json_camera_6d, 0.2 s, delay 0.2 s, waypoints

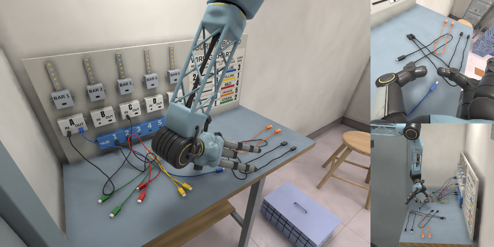R 125 95 671, 54 15 83, 81 16 -56, 21, tips 0 -23 157, 30 124 157, 0 21 160, -30 125 157. Camera 505, -3 -86 -51
{"arm": {"position": [0.125, 0.095, 0.671], "rotation": [0.219, -0.975, 0.032, 0.810, 0.164, -0.563], "gripper": 0.021, "thumb": [0.000, -0.023, 0.157], "index": [0.030, 0.124, 0.157], "middle": [0.000, 0.021, 0.160], "ring": [-0.030, 0.125, 0.157]}}

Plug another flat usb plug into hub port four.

{"arm": {"position": [0.128, 0.073, 0.676], "rotation": [-0.050, -0.994, 0.094, 0.980, -0.067, -0.185], "gripper": 0.021, "thumb": [0.000, -0.023, 0.157], "index": [0.030, 0.124, 0.157], "middle": [0.000, 0.021, 0.159], "ring": [-0.030, 0.125, 0.156]}}
